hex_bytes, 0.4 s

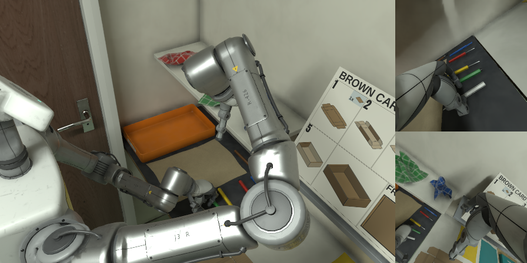R 98 610 758, 0 100 0, 86 0 51, 104, tips 9 -10 133, 25 112 135, 7 113 135, -11 113 131. L 19 1082 882, 0 100 0, -76 0 -65, 12, tips 16 -31 122, 18 -71 124, 7 -47 81, -11 -43 71. Base. Camera 1108, 0 64 77, 100 1 0

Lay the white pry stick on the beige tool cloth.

8008008008008008000008008008008008008008008008008008008007E380B8E6800800800E14800800800800800800800800800800800800800800800
